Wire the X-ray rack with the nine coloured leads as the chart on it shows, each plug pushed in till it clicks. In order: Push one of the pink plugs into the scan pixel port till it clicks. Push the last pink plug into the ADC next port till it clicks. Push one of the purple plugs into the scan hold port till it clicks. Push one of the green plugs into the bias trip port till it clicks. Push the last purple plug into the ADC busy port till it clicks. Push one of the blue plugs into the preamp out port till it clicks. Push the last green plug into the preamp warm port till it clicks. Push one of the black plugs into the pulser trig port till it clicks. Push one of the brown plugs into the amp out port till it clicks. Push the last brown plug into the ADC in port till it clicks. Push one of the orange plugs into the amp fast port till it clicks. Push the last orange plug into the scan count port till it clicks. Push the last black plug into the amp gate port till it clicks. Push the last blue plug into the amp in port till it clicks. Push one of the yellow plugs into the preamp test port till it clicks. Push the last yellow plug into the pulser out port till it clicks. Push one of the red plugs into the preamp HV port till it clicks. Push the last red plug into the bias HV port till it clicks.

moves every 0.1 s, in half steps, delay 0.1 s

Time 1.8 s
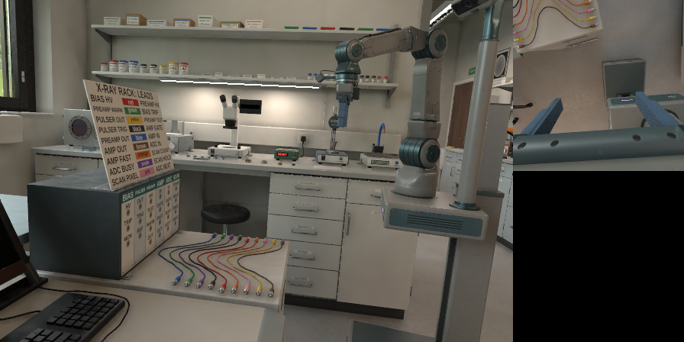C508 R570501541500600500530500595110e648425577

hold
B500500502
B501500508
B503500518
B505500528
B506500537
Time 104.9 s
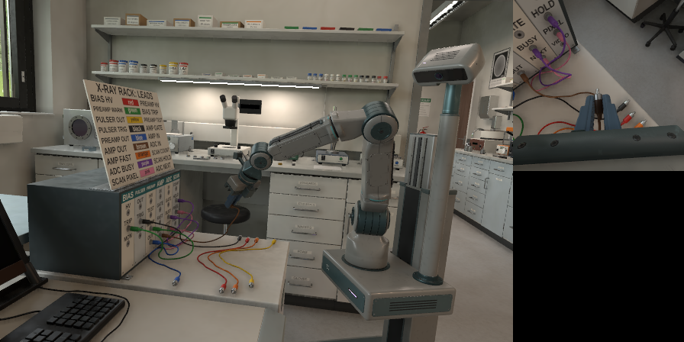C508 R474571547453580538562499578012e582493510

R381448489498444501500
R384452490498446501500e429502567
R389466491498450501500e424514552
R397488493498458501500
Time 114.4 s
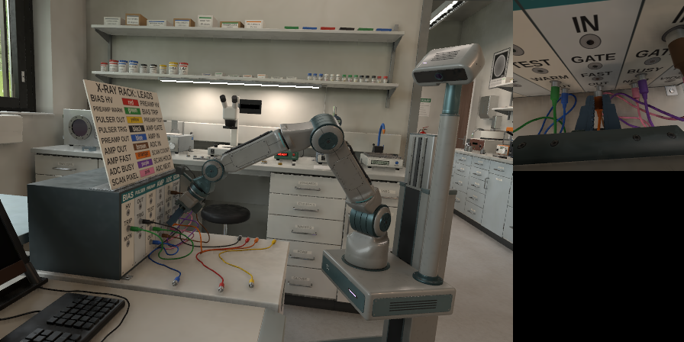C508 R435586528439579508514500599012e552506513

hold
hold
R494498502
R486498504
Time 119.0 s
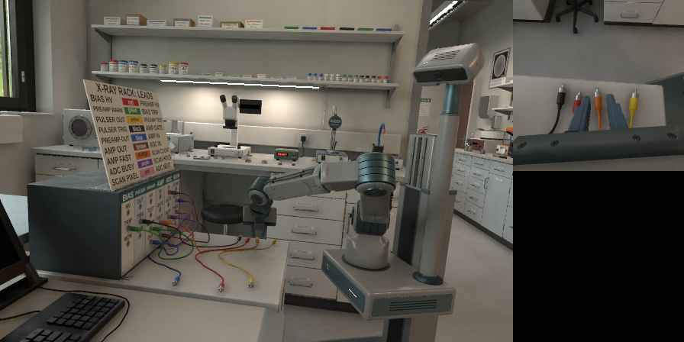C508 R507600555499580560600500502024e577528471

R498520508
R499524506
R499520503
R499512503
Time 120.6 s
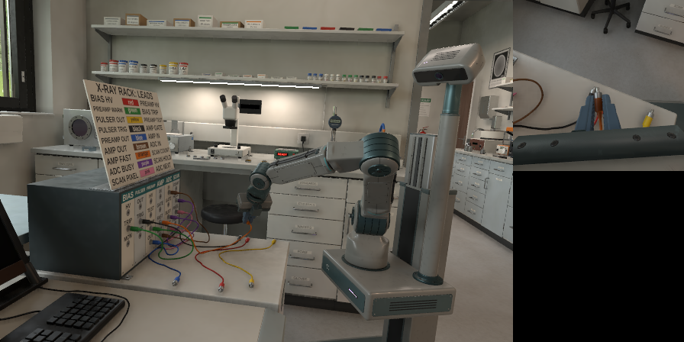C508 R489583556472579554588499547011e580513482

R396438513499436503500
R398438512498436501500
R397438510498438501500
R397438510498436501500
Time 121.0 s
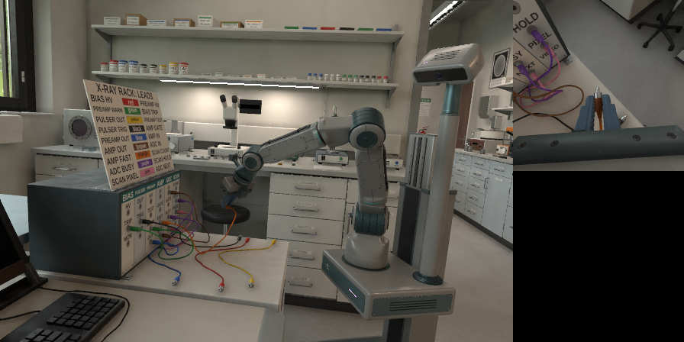C508 R471573558454580539564499577011e576497504

R397438510499438503500e462460622
R399440510499438503500e454480606
R404450510498444501500
R411470510498454501500
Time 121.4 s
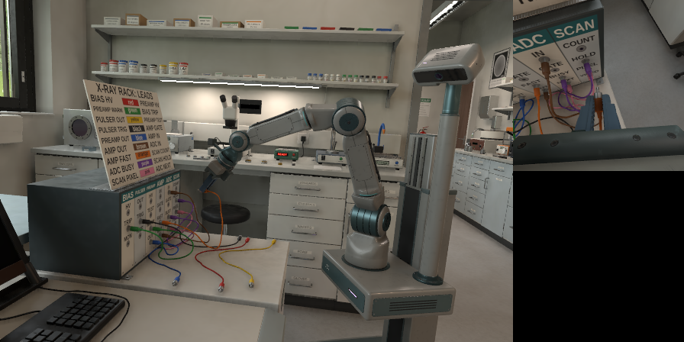C508 R451561561442580517528499596011e567492526

R426496507498468501500
R451526501
R474534500
R490524499500500500500
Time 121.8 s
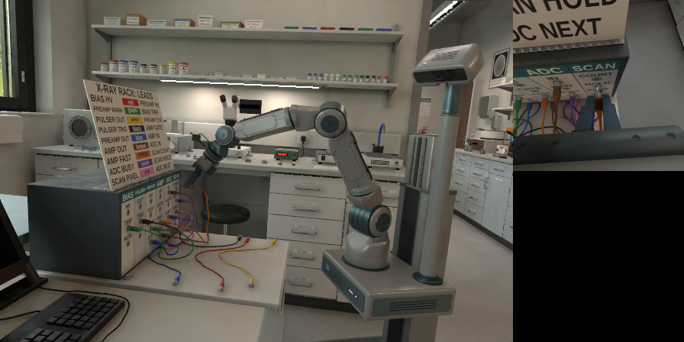C508 R440564562440579508514500599011e557496531

hold
hold
hold
R491500501
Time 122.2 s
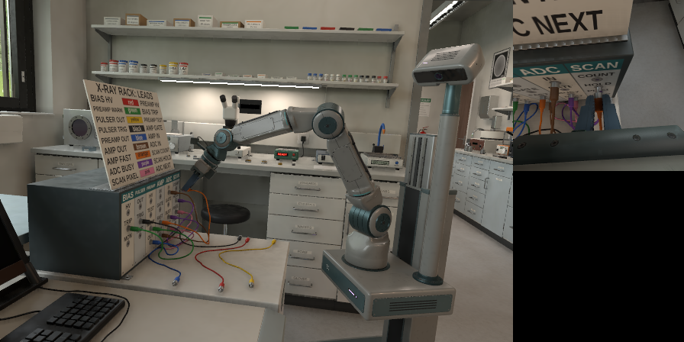C508 R440565562440579509514500599011e557496531

R482498502
R481500503
R482500502
R482500502
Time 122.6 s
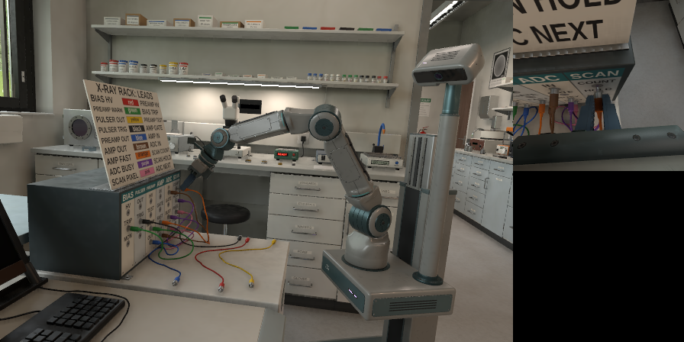C508 R436565562440580509514500599012e554498531

R479498501
R476498504
R472500504
R472500504
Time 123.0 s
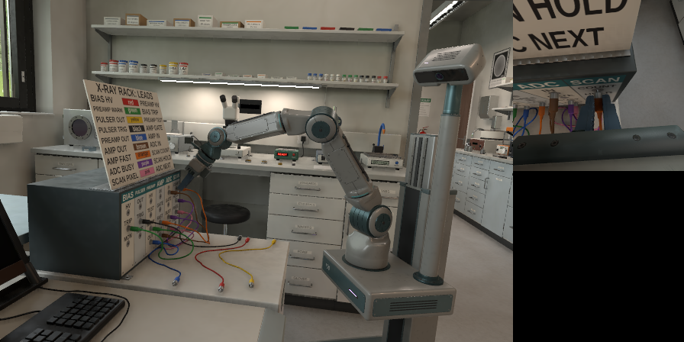C508 R434564563442581508514500599012e551500531

hold
R482500505
hold
hold
R489500502
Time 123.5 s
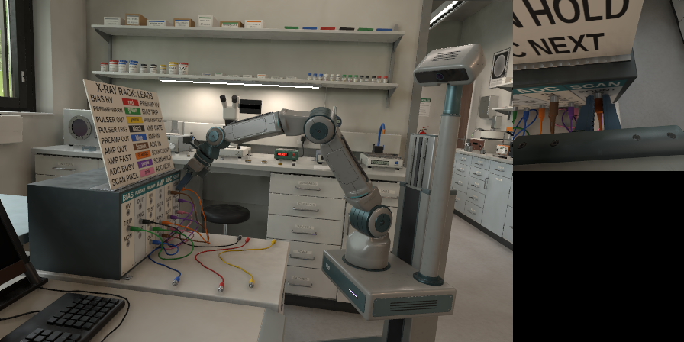C508 R434564563442581508514500599012e550500531

R497500502502500506512
R498500501
hold
hold
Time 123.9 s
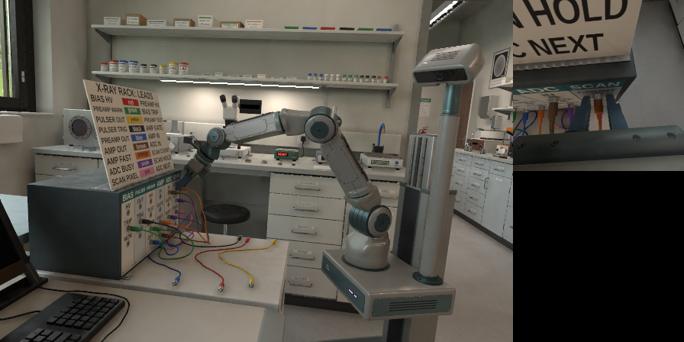C508 R434564563440580509514500599024e551499531

R503496498
R521482496499500498500
R543470493499506496500
R567476492499526496500
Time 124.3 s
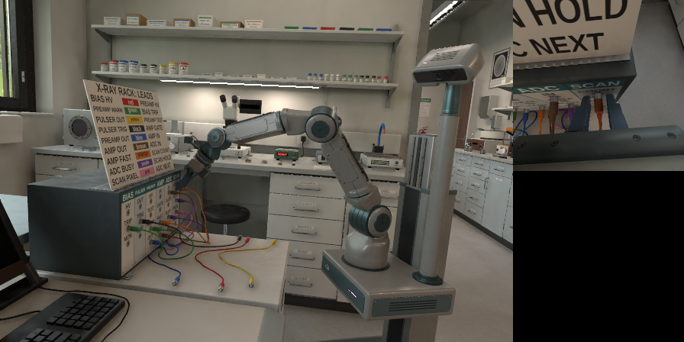C508 R436562563441580509514500599024e555497531

R579498489499548498500e559486429
R583524489500562500500
R583540492501566502500
R580552495503568501500
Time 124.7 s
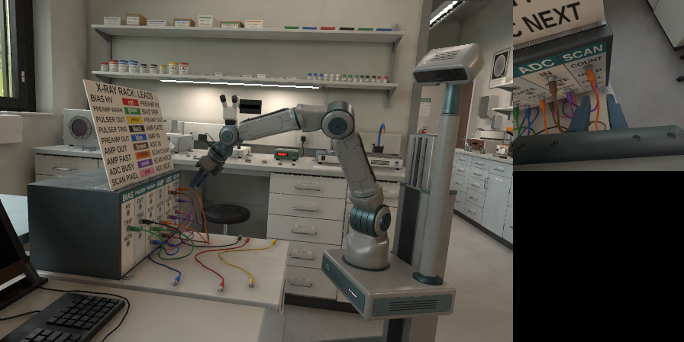C508 R452563560447580527545500589024e565497515

R578554495503568501500
R577554493503568501500
R575554494503566501500
R576554496504566499500
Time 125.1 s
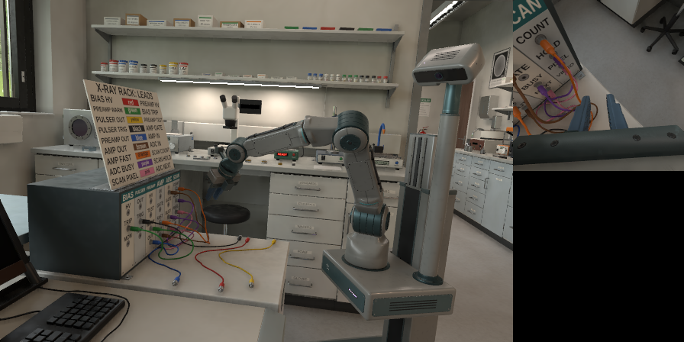C508 R469574559466579551583501556024e568509493

R576556496504566499500
R575558494503566501500
R572560496503566501500
R562566500502564499500e467586457
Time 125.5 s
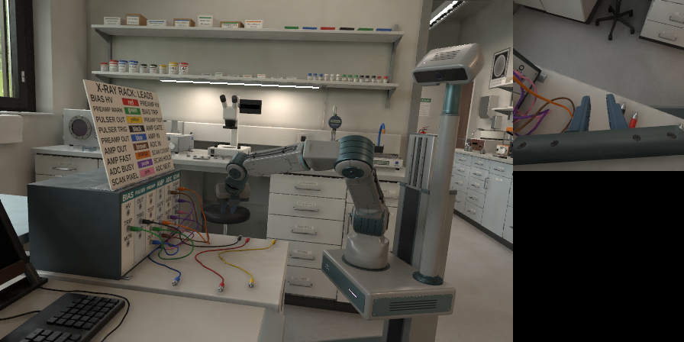C508 R482584558488578561598501519024e565525478

R548570500503558498500
R530564502502538499500
R515552505
R505530504
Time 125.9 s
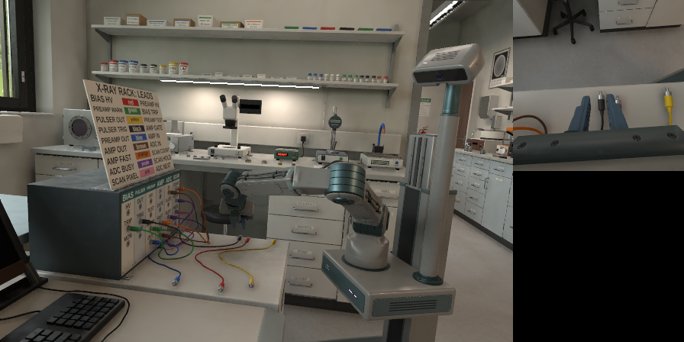C508 R491597558509577563599500485024e559538474

hold
hold
hold
hold
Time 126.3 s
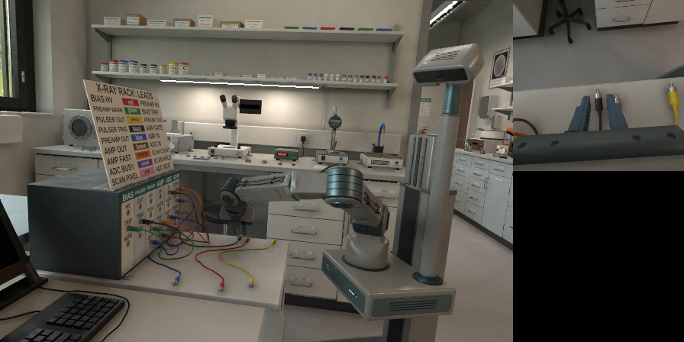C508 R491600558509577563599500486024e559538474

R499508503496500501500
R501518504493500500500
R501524504
R499522503497500499500
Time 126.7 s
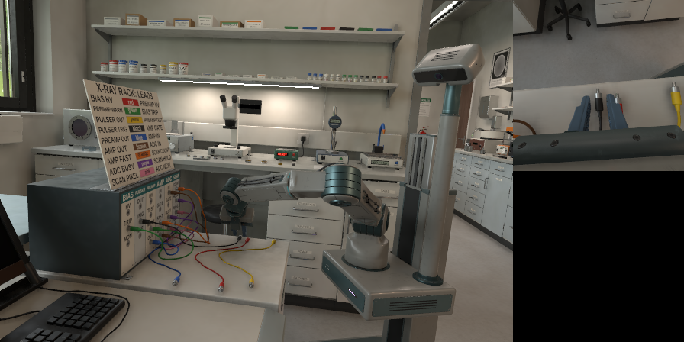C508 R491603559509579560599500486024e558537475

R501516502
R501510502500500500477
hold
hold
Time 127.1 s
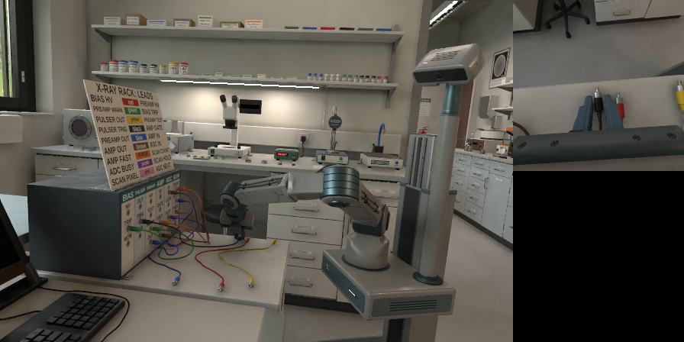C508 R491605559509579560599500486012e557538475

hold
R499496498
R497478495498494501500
R493454490498486501500
R480432480500468500500
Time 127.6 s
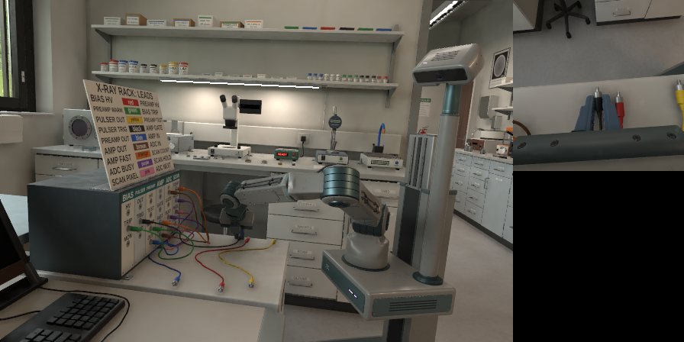C508 R490601558506580560599500490012e559535475

R463422469500452500500
R443420460500440500500
R431424459500434500500
R420428457501432502500
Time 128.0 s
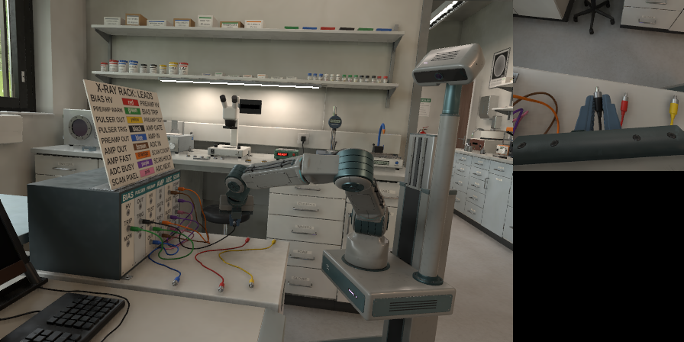C508 R480585551484580558596499528012e568522479

R418430455499432503500e521436546
R417430454498432501500
R417432454500434500500
R416434455500434500500
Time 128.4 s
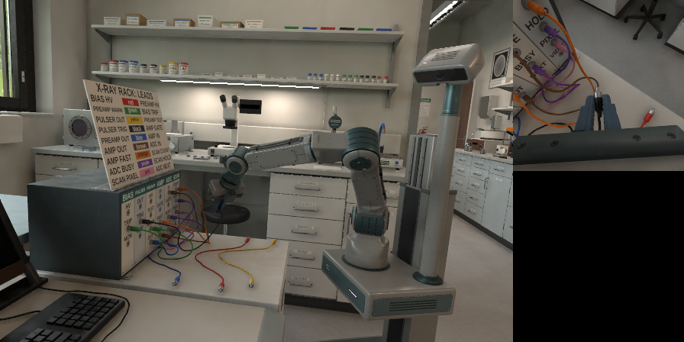C508 R464572542459580545573499568012e571509490

R413442451498432501500
R410462449498432501500
R409488447499434503500
R417522456499442503500
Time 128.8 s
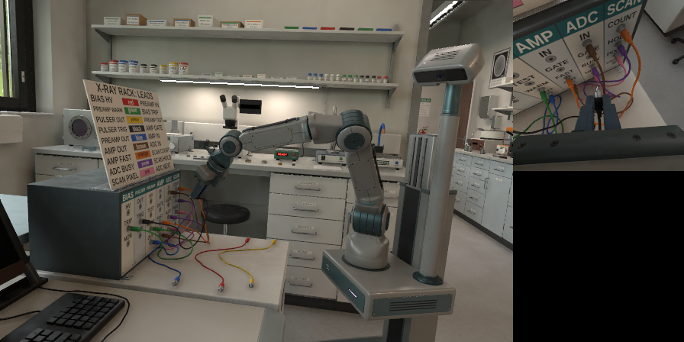C508 R448563533445580525541499591012e565501506

R432548468497452502500
R454560484498472501500
R472556494
R489536498
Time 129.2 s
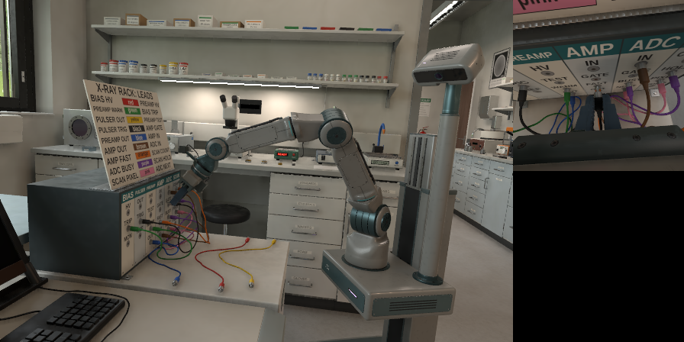C508 R435573528440579509514500599012e555503513

R497514502499500498500
R501504502
hold
hold
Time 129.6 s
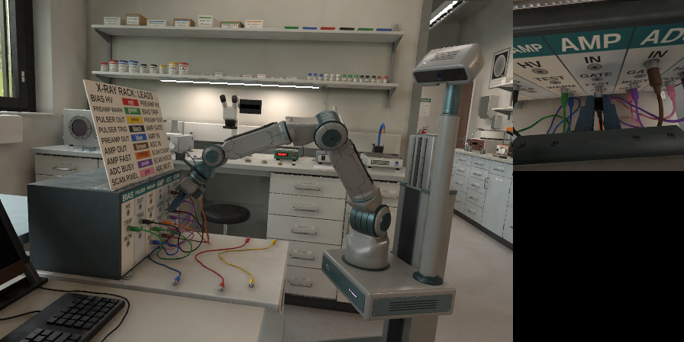C508 R435575528440580508514500599012e554503513

hold
R491498501
R482498502
R481498503
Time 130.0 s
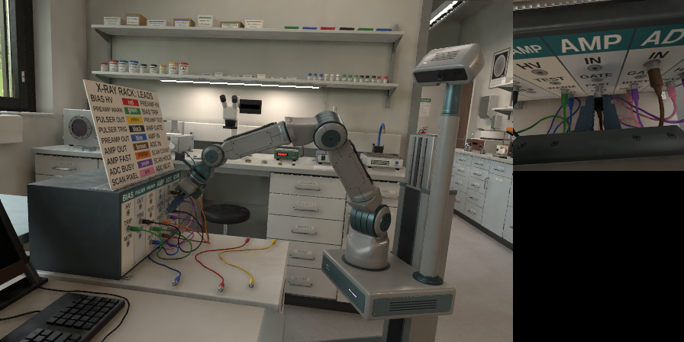C508 R433575528440580508514500599012e553504513

R483498504
R483498504
R479500501
R476500504
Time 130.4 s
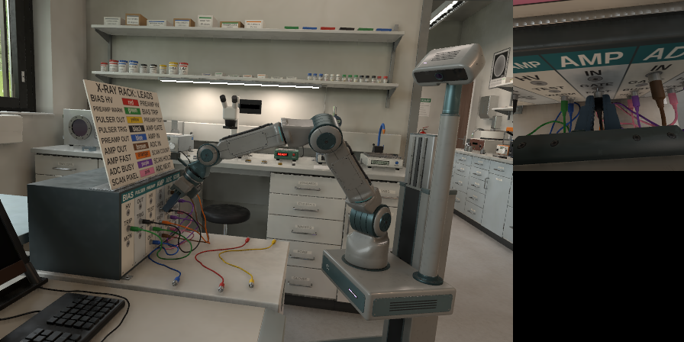C508 R431575529441580508514500599012e550506514

R472500504
R473500506
hold
hold
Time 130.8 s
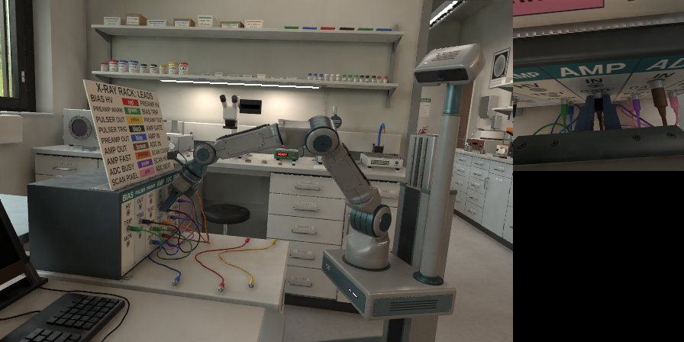C508 R429575529442581508514500599012e548508514

R489500502
R496500501500500507515
R498500501
hold
R501500497
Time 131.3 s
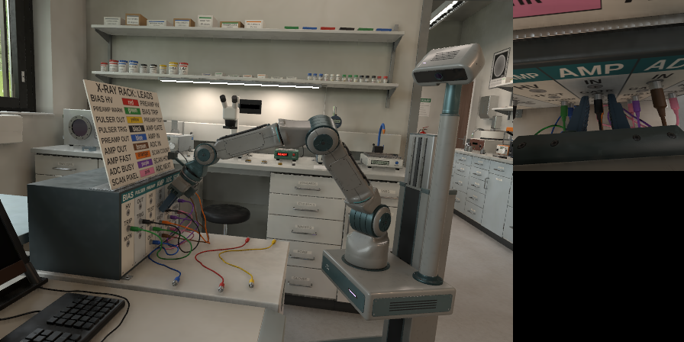C508 R429575529440580508514500599027e549507514

R504496495500500500500
R520482494501500497500
R537468488501494494500
R553466463499474496500e547460517
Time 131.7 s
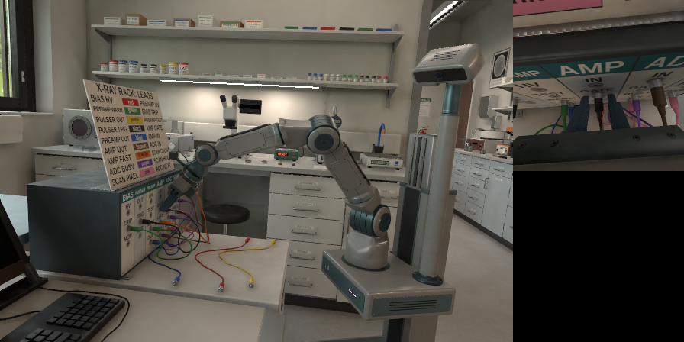C508 R432572528441581508513500599027e553504514

R555482441499454498500
R549502418500440500500
R538518408500436500500
R531530404500436500500
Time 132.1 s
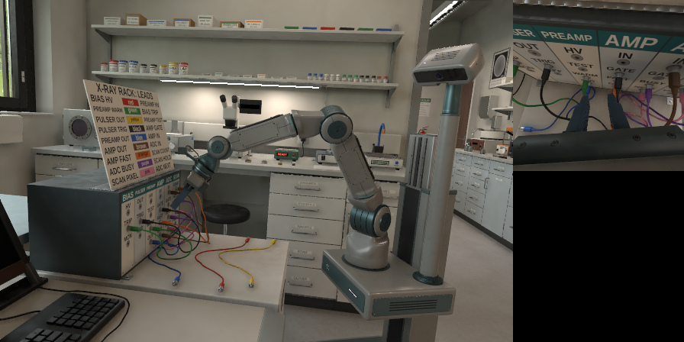C508 R442571513443581486476500597027e559497522

R529532405498436501500
R529532405498434501500
R529532405500434500500
R529532405500436500500
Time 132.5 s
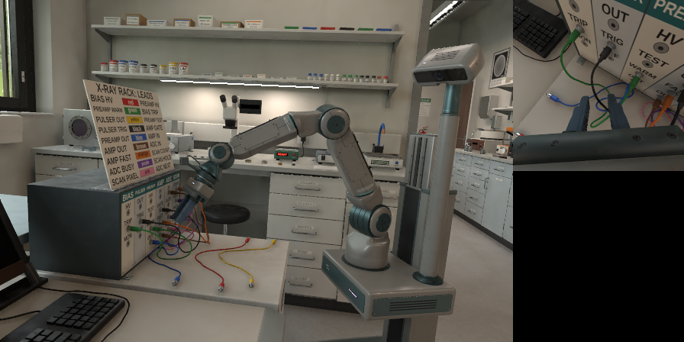C508 R447577496452581465441500581027e555498528

R529536405500436500500
R528538408498436501500e453534494
R525546414498436501500e447542489
R517560434498442501500
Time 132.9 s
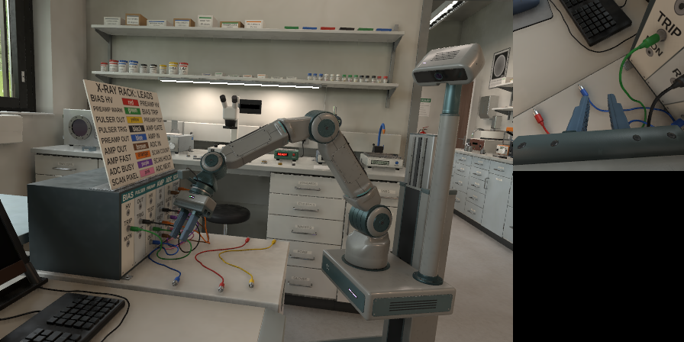C508 R453586475475581447409500542027e546504527

R509572459500450500500
R502570482499470498500
R501554490
R499530498
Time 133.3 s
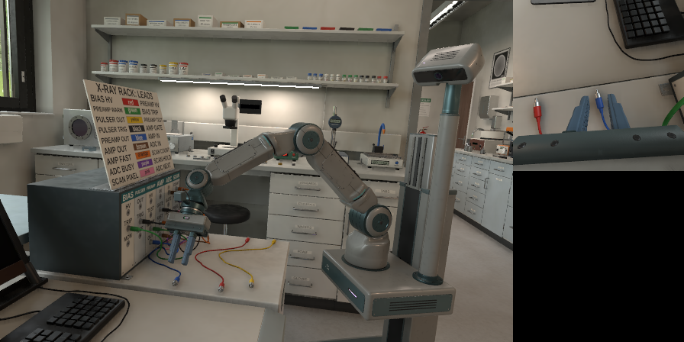C508 R454598469489581442402501520027e536513527

R502510499
hold
hold
hold
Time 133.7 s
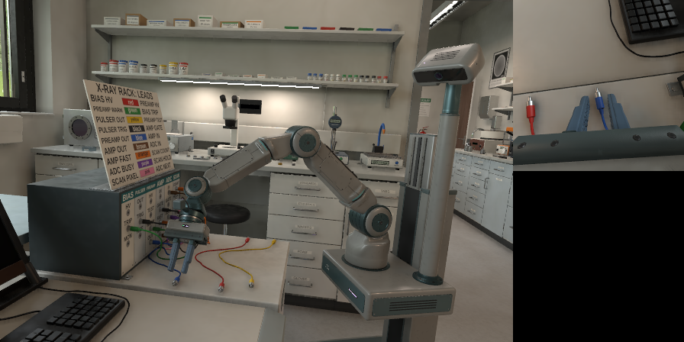C508 R454600469488581442402500520027e536513527

R498510497
R497520495
R498526494
R499522498
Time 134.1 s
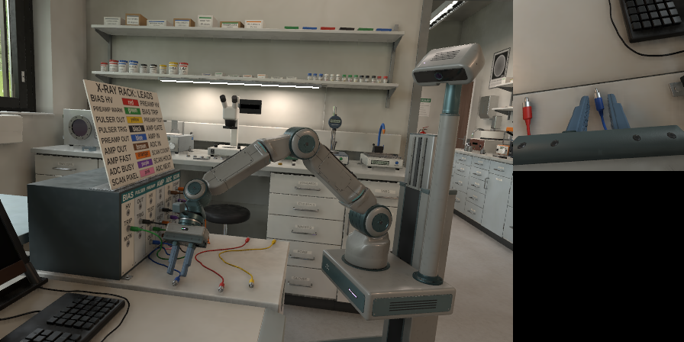C508 R454604468488581442402500520027e535515526

R500516500
R500512500498500501473
hold
R500500500501500502500
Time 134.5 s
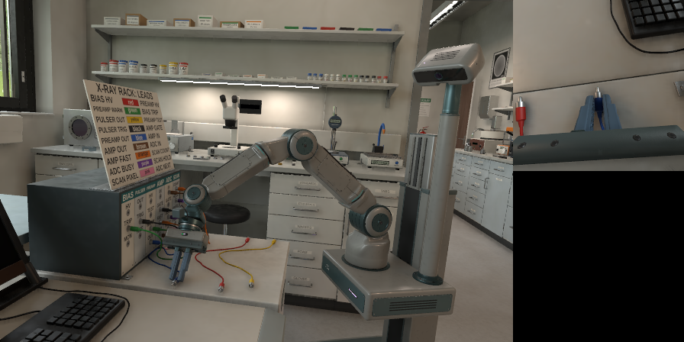C508 R454606468488580441402500520012e534516526

hold
R498496501
R501476504
R501450509500502500500
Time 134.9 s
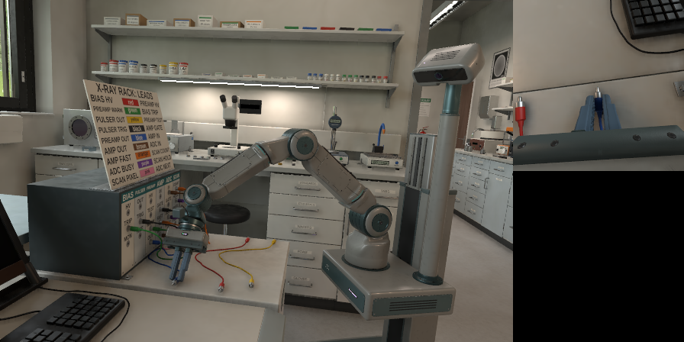C508 R454603468488581442402500520012e535515526

R503420512500512500500
R501402516499526498500
R496398531499546498500
R487408554500562500500e577440498
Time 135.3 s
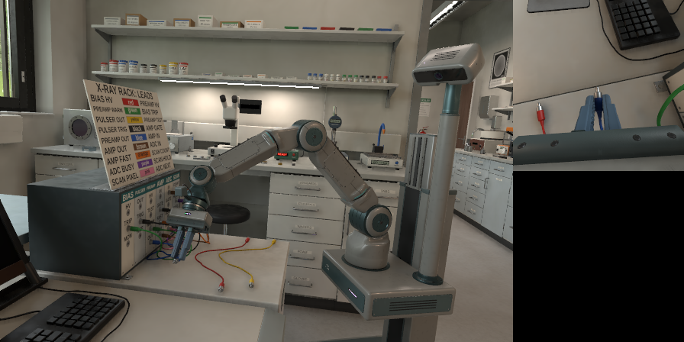C508 R453585473475580446409500542012e544505528

R480426575498568501500e574448497
R473440591498570501500
R468450602500570500500
R468452602500570500500
